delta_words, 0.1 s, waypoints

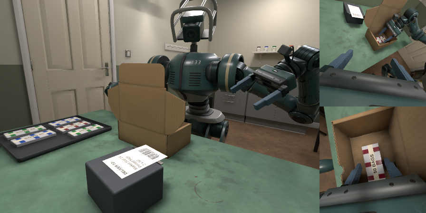R -21 232 581, 36 89 -28, -60 0 -80, 65. L 266 92 525, -83 56 -3, -19 -24 95, 110. Base. Camera 1070, 0 24 97, 100 -2 0

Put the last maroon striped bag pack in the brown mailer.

R right 1 up 26 away 1 tipaway 0 B500500500
